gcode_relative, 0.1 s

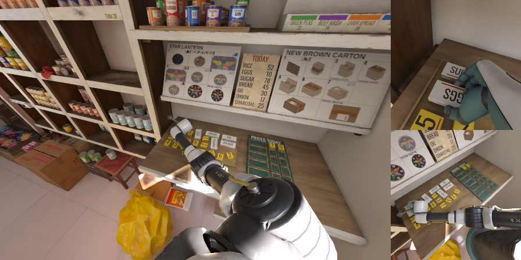R 654 -489 29, 43 19 -88, 44 -90 2, 24, tips 15 20 124, 15 74 125, 7 43 70, -10 40 62, -21 39 56. Base. Head -45 40. Camera 53 -65 660, 54 -54 -65, -71 -71 0

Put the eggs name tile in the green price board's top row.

G91 G1 X-3.3 Y1.0 Z6.9 A0.0 B0.0 C-0.5 S8.9
M100 (ring) 0.1 -0.1 -1.7
